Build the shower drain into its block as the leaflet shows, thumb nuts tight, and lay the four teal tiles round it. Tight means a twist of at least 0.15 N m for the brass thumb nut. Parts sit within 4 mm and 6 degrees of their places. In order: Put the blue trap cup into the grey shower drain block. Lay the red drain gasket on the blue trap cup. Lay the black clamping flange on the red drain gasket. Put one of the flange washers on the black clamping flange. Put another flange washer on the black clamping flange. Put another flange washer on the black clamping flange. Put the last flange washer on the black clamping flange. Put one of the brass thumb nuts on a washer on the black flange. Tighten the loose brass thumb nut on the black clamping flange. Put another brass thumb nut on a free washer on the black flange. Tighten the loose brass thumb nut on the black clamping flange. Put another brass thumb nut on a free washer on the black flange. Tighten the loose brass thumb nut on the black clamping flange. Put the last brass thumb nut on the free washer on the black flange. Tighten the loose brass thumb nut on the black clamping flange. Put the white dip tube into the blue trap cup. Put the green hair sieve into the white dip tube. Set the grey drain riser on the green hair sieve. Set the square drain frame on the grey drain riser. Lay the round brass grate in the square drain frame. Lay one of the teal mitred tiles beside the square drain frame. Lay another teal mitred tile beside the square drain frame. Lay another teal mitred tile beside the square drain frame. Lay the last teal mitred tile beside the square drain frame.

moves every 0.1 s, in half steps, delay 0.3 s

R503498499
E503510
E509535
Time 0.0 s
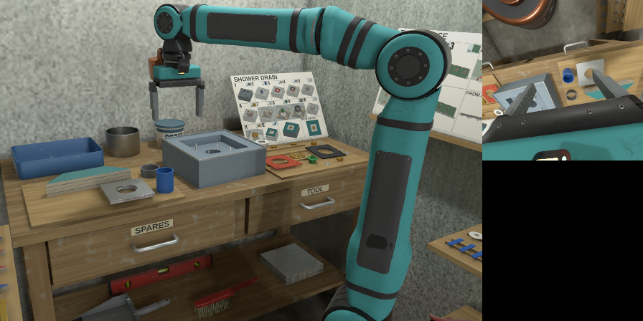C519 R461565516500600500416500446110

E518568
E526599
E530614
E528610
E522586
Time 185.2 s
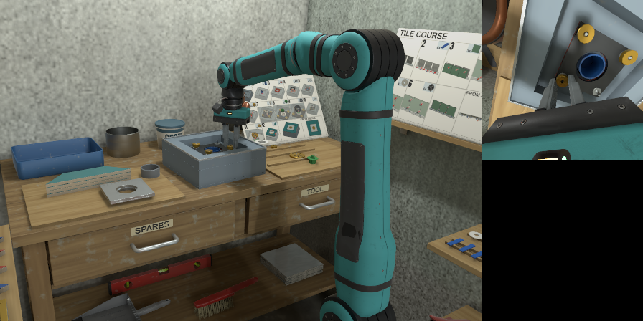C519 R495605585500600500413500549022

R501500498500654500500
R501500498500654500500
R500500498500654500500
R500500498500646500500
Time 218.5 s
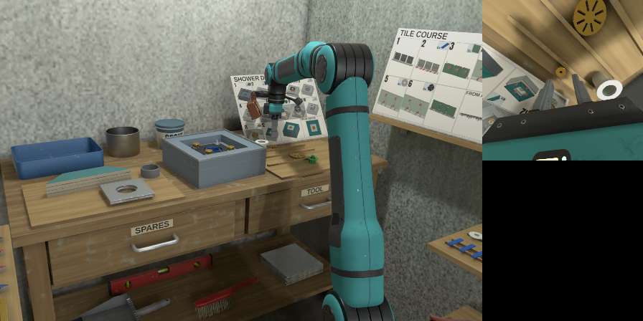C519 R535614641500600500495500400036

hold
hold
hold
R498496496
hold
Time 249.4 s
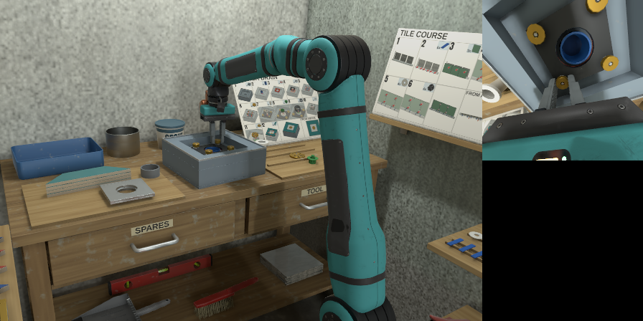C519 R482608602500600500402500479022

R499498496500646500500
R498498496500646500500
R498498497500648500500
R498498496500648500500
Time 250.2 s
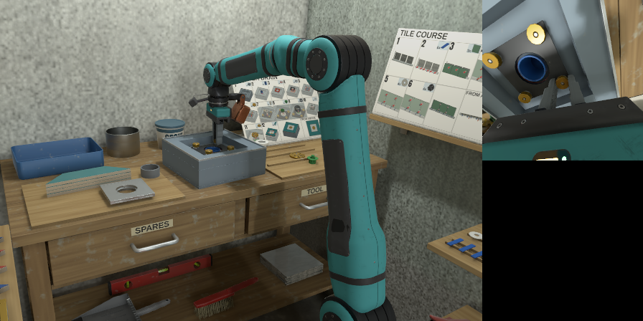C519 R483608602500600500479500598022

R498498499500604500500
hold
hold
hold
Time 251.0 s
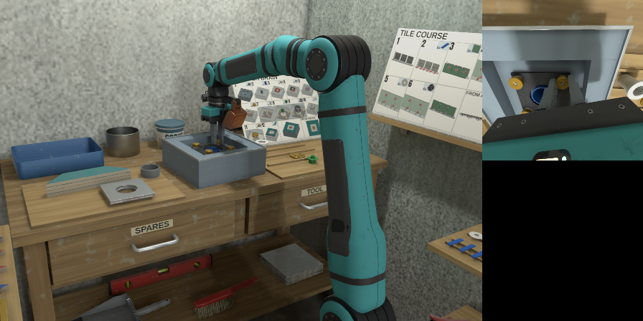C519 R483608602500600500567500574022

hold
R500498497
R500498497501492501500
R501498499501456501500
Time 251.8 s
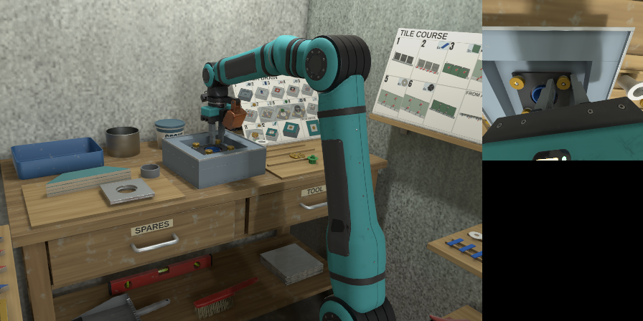C519 R482608601500600500559500580031

R502496498500354500500
R500496498500354500500
R500496498500354500500
R501498498500354500500
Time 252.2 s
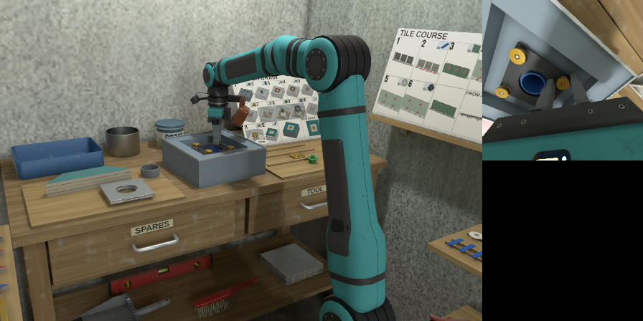C519 R482608602500600500501500600031

R501498498502354501500
R501498499501352501500
R502498499501352502500
R502498499500354500500
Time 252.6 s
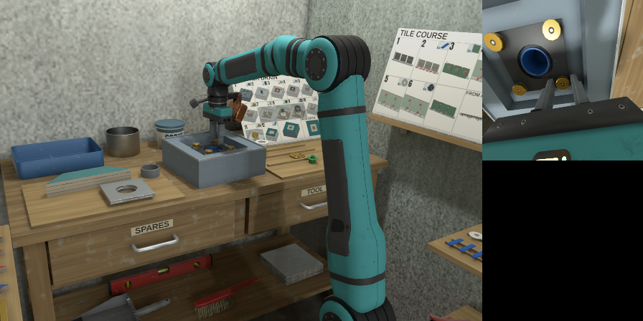C519 R482608602500600500424500565031

R500498498500354500500
R500498498500354500500
R500496498500354500500
R501496498500354500500
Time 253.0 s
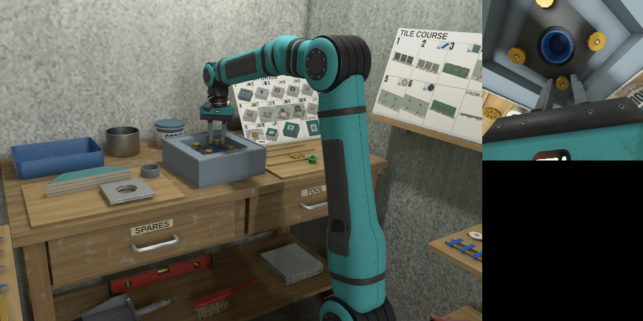C519 R482608602500600500400500492031

R501496498500354500500
R501498499500354500500
R502498499500354500500
R502498499500352500500
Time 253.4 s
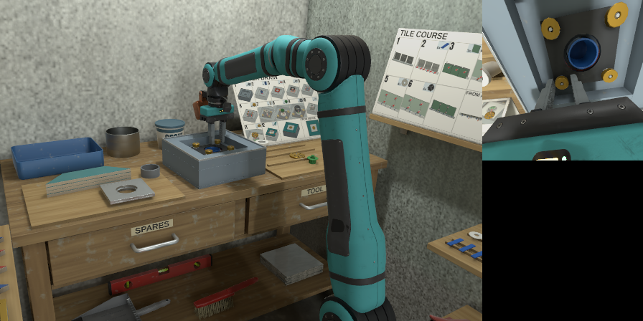C519 R482608601500600500435500424031

R502498500500352500500
R500498498500354500500
R500498498500362500500
R501496498500398500500
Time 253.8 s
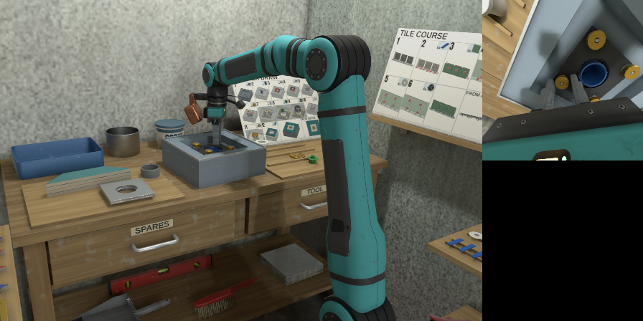C519 R482608601500600500508500400031

R501496498500440500500
hold
R501498499500492500482
hold
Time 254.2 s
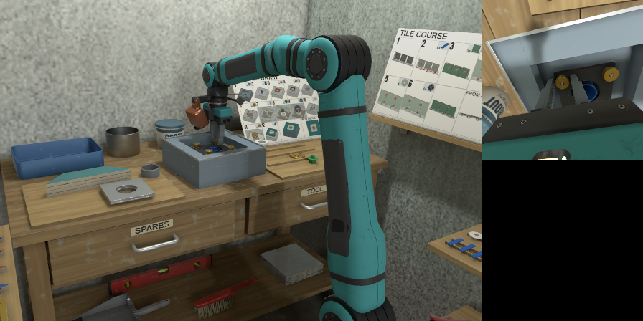C519 R482608601500600501569500428031

hold
hold
R500498500500506500500
R500498500500544500500
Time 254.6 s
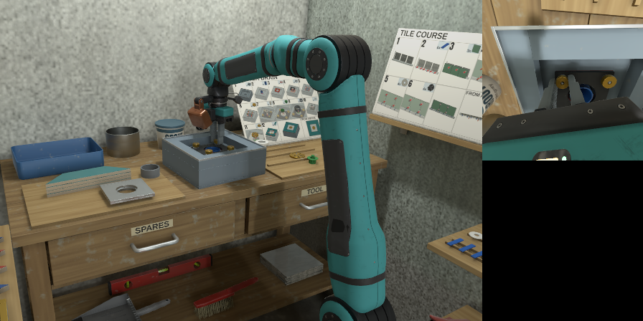C519 R482608601500600501574500433022

R500498500500586500500
R501498499500622500500
R501498498499640502500
R501498498499646502500
R501498498499646502500
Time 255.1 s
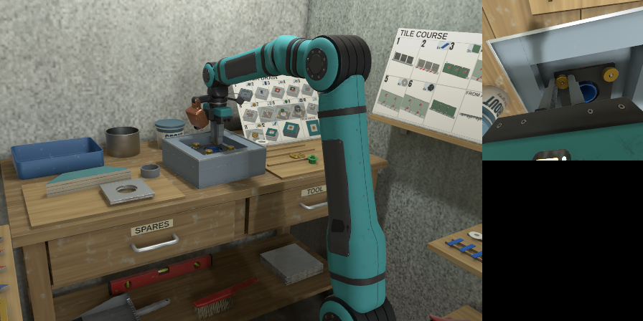C519 R482608602500600500548500412022

R502498498500646500500
R502498498500646500500
R501498498500648500500
R501498497500648500500
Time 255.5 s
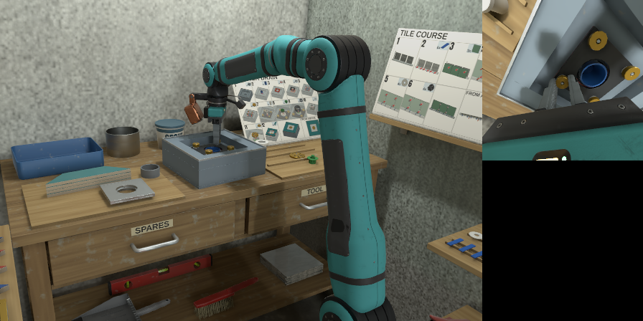C519 R482608602500600500472500404022

R502498496500648500500
R501498496500648500500
R500498496500646500500
R499498496500646500500
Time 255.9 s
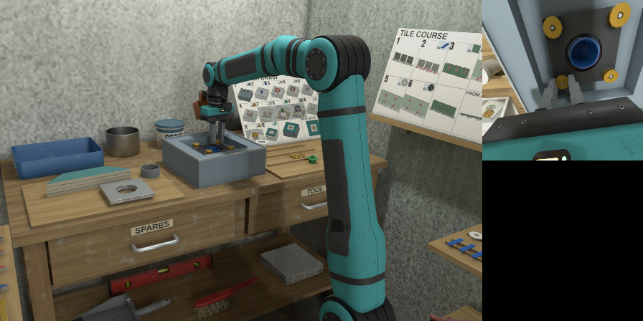C519 R482608602500600500412500452022

R500498496500646500500
R500498496500648500500
R499498496500648500500
R498498496500648500500
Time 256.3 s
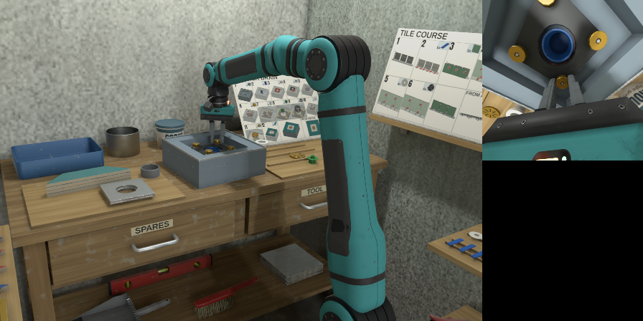C519 R483608602500600500404500529022

R497498497500648500500
R498498496500642500500
R497498496500606500500
R499498497500564500500
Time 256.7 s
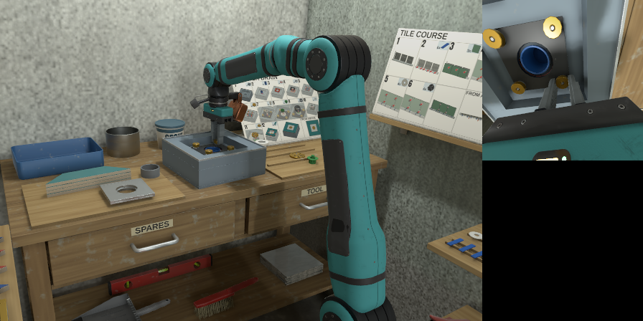C519 R483608602500600500452500588022

hold
hold
hold
hold
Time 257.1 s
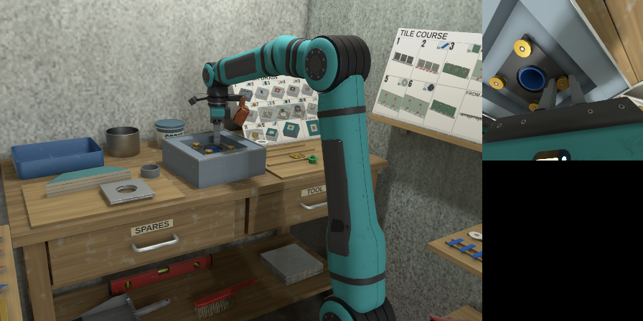C519 R482608602500600500495500600023

R502498498500502500514
R502498498500502500513
hold
hold
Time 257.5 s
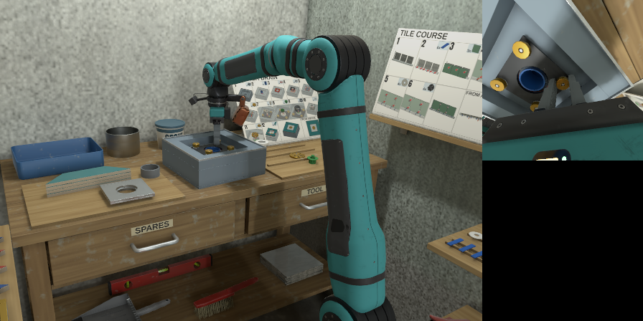C519 R482608602500600500496500600032

R500494498
R500478498
R506458500
R530450511
R561452524
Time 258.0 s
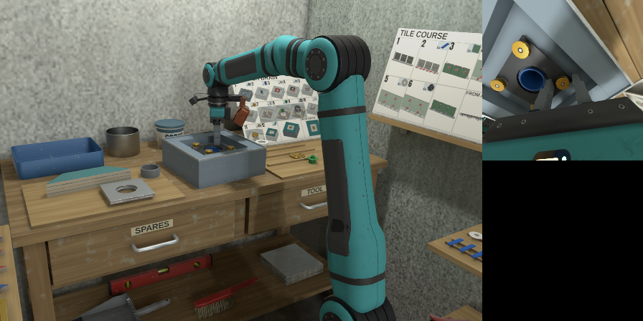C519 R482608602500600500497500600036

R595466541
R619478551500500500527
R632490558
R634498558
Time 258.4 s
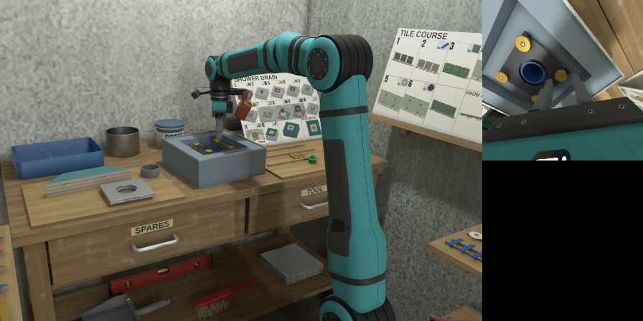C519 R487601604500600500497500600036

R630508556
R619516549
R593526539
R565532526
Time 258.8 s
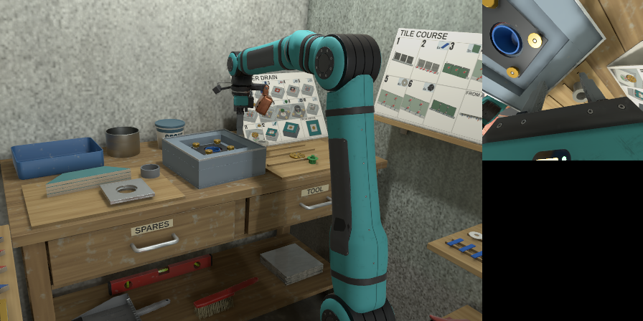C519 R504599611500600500497500600063

R536526513
hold
hold
hold
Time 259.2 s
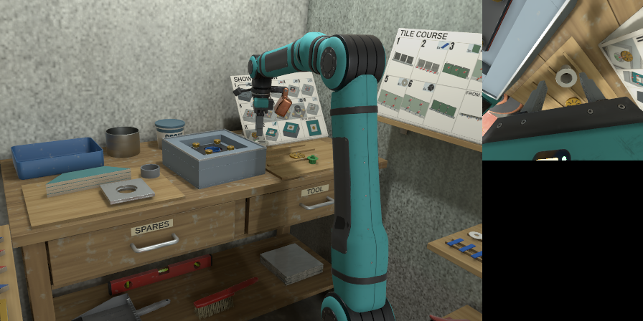C519 R521604619500600500497500600063

R500498498
hold
R500500498
R500516498
R500532498
R500540498
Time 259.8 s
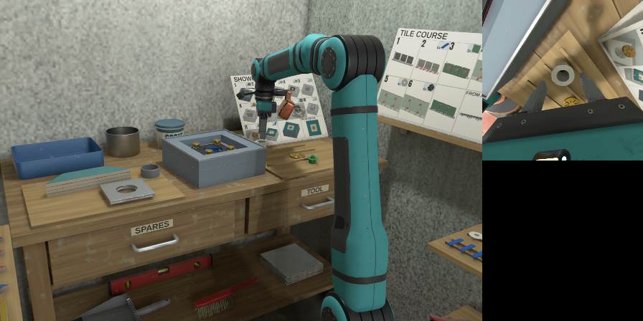C519 R522605619500600500497500600063

R500536498
R500522498
hold
hold
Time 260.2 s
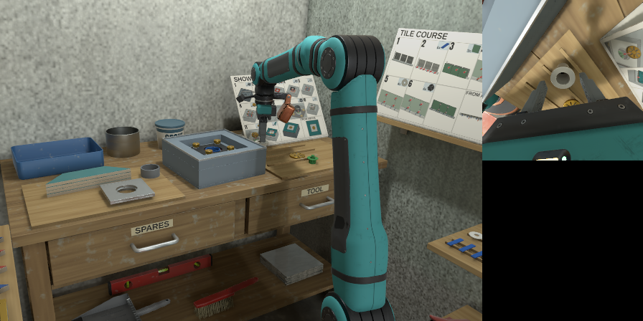C519 R522610619500600500497500600063

R500498498500500500475
hold
hold
hold
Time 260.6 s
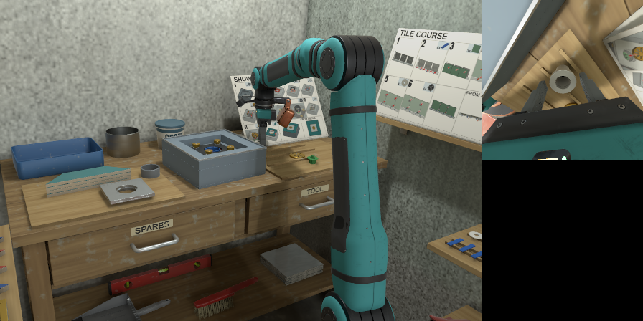C519 R522612619500600500497500600063

hold
R500488498
R500480498
R500470498
R500468498
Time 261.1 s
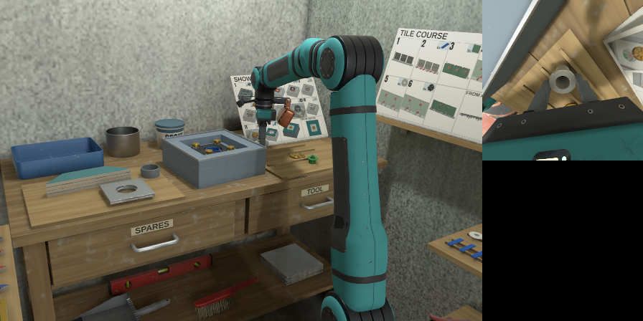C519 R522612619500600500497500600048

R500474498
hold
hold
hold
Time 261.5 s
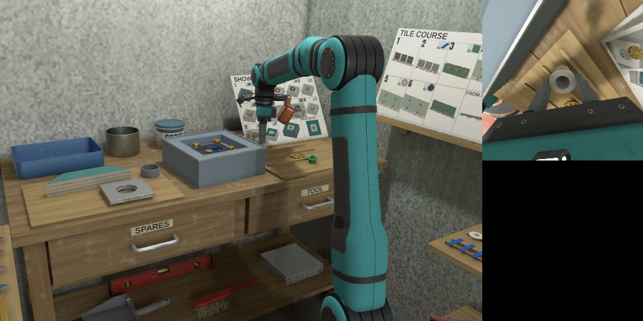C519 R522609619500600500497500600048

hold
R498474496
R494452494
R480422483
R463406469
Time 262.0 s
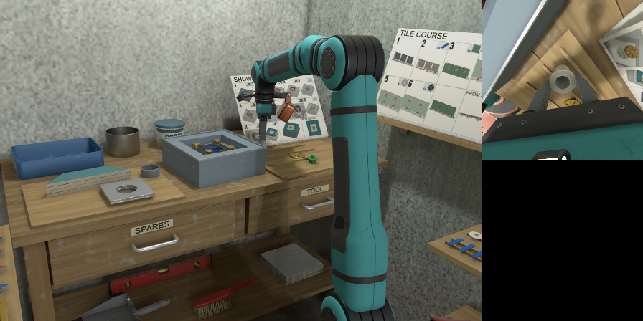C519 R522607620500600500497500600048

R437408450
R414422432
R396444419
R386464411
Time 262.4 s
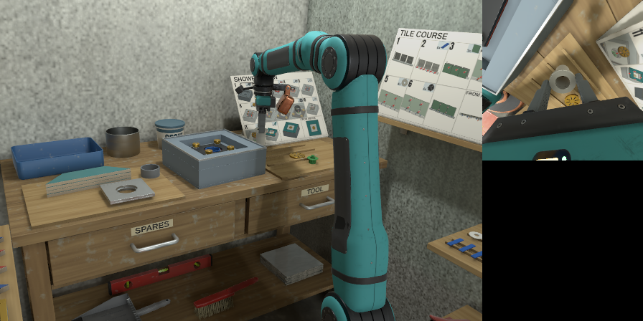C519 R520598618500600500497500600048

R382482407
R383494407
R388498411
R396502417
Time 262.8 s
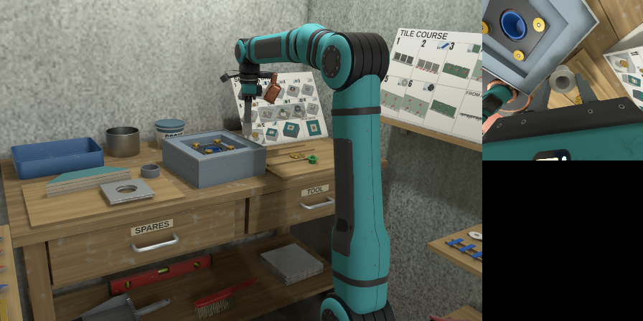C519 R504588605501600500497500600048

R416504432
R435508448
R461506467
hold
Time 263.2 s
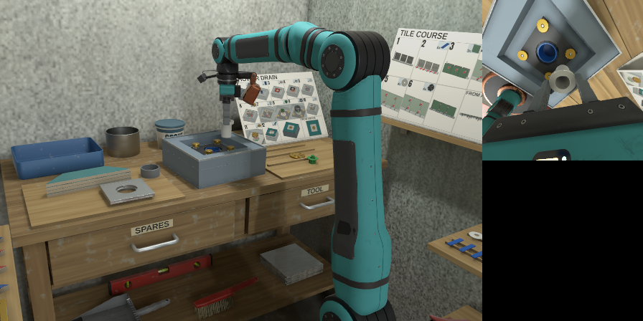C519 R487588592501600500497500600048

hold
hold
R500498498
hold
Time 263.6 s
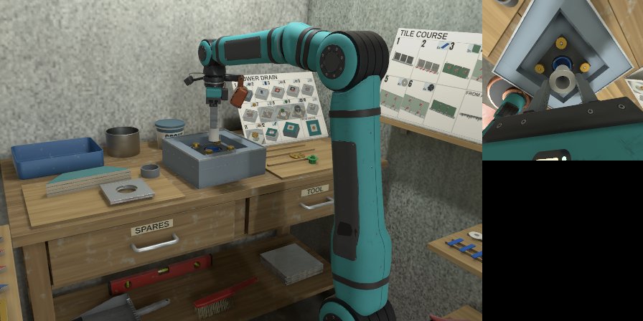C519 R480589587501600500497500600048

hold
hold
R502498500
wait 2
R502516500
R502532500
R502540500
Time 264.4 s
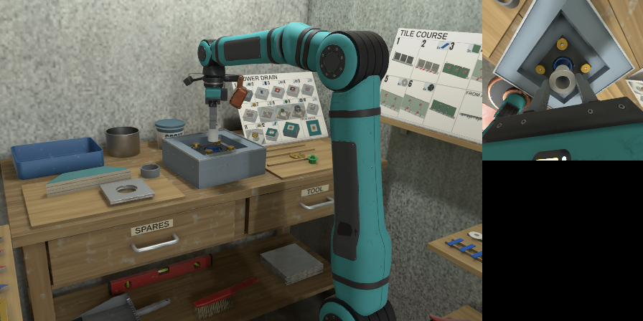C519 R480589587500600500497500600048

R502536498
R502528498
R502522498
R502524498
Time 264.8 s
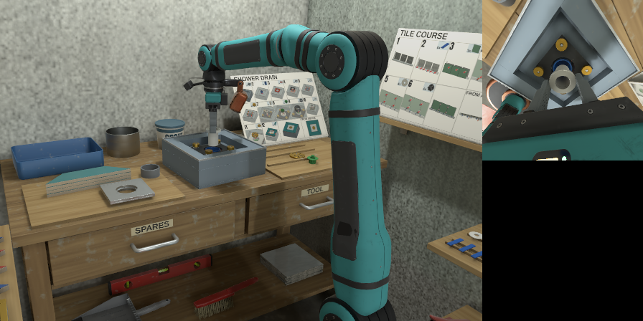C519 R480594587500600500497500600048

R500532498
R500546498
R500554498
R502550500
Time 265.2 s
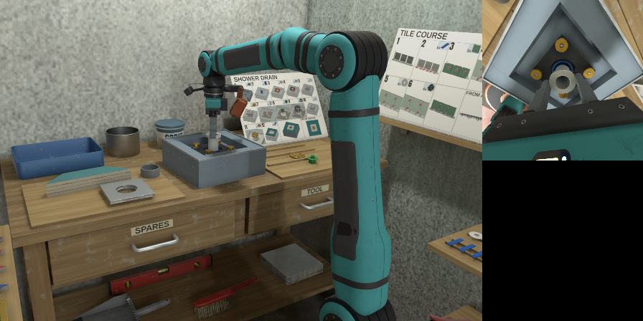C519 R480598587500600500497500600048

R502540498
R502524498
hold
hold
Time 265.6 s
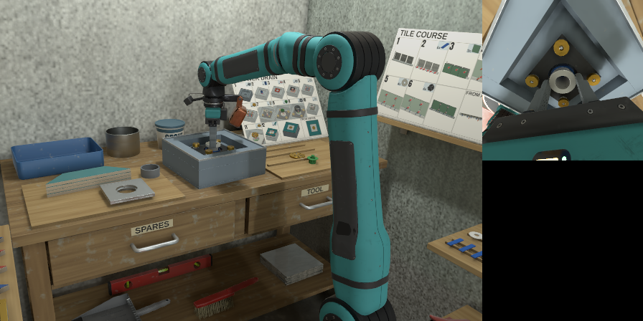C519 R480606587500600500497500600048

hold
hold
R502500498500500500514
R502500498500500500509
hold
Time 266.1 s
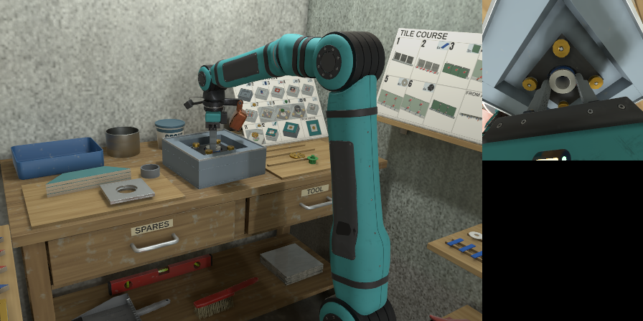C519 R480608587500600500497500600048

R500496500
R500484500
R500466500
R518452503
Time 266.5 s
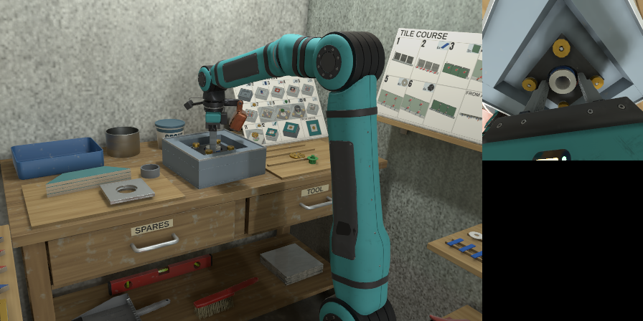C519 R480609587500600500497500600057

R550448507
R588456515
R619470521
R637484526500500500468
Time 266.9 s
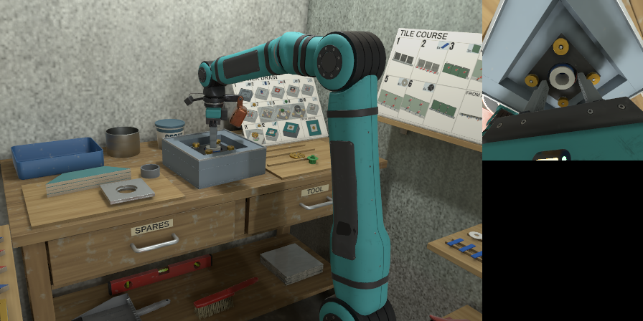C519 R482603588500600500497500600057

R645492528
R649496528
R651496526
R653496527
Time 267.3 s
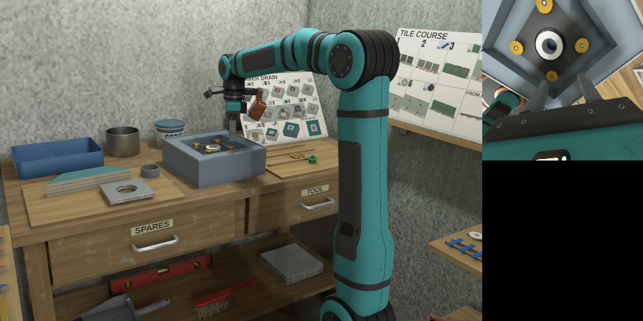C519 R498600591500600500497500600057

R653498527
R651500528
R651500528
R651506529
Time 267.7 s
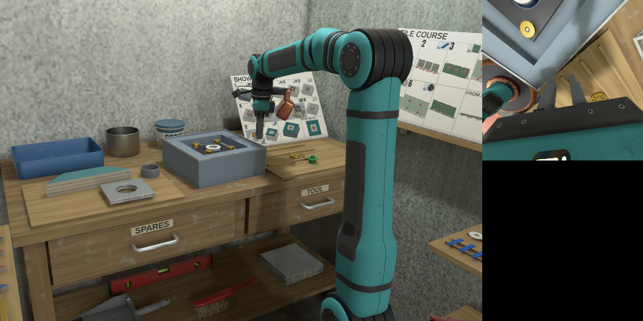C519 R524599596499600500497500600025

R651512528
R643526526
R631540524
R606552517
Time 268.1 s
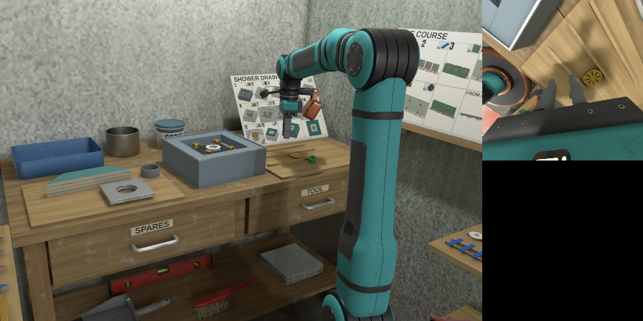C519 R547600601499600500497500600025

R574558512
R542548505
R520532501
hold
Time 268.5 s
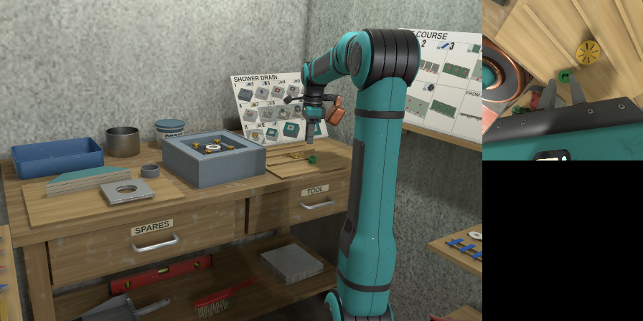C519 R565607604499600500497500600025

hold
R500500498
hold
hold
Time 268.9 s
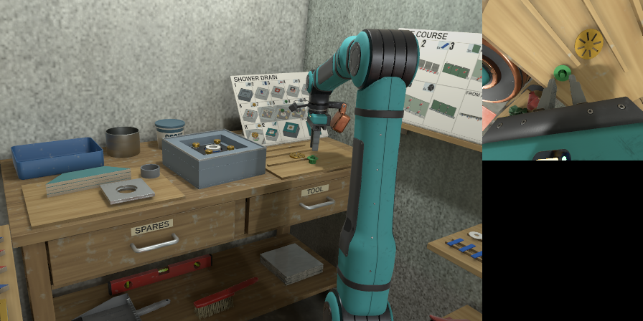C519 R568611604500600500497500600025

hold
hold
R498496498
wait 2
R498512498
R498524498
R496534498
R498534498
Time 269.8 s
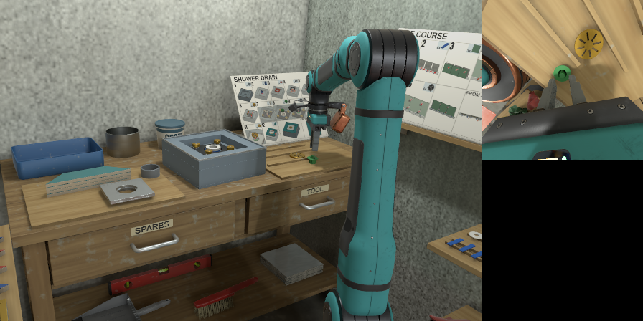C519 R568612604500600500497500600025

R498530496
R500522498
R500514498
hold
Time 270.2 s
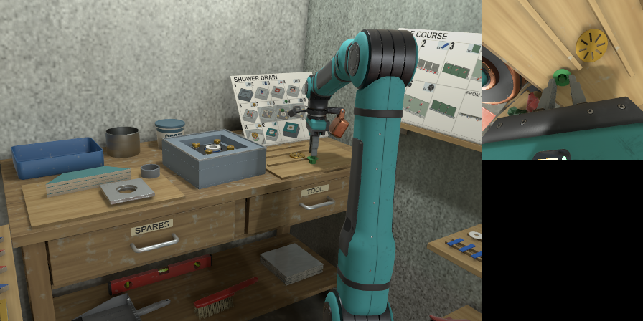C519 R567617605500600500497500600025

hold
R498498496500500500474
hold
hold
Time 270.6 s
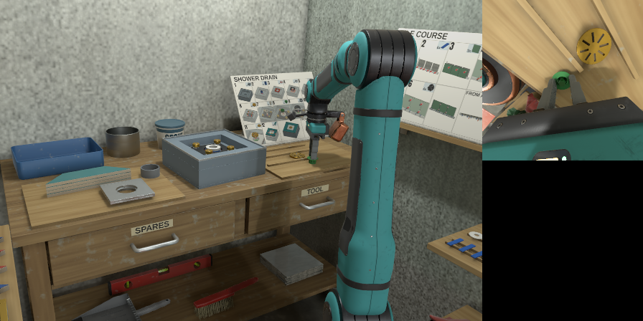C519 R567619605500600500497500600025

hold
R500496498
R500488498
R500480498
R500470498
R500468498
